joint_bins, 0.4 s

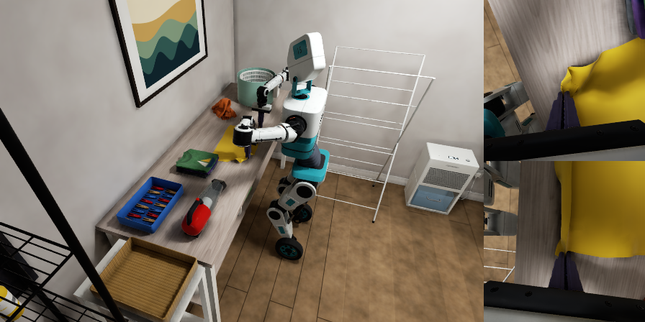R joints 95 54 -99 128 90 -80 -16, 353 -181 25, 1 7 -100, 100 -1 0, 2. L joints 114 52 -120 135 -86 68 162, 316 180 25, 0 -7 -100, 99 -10 0, 2. Torso joints 334. Base. Camera -154 1512 1111, 28 -73 -62, -93 -36 0

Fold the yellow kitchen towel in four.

128 128 128 128 128 128 128 4 128 129 128 129 127 128 129 35 128 128 128 128
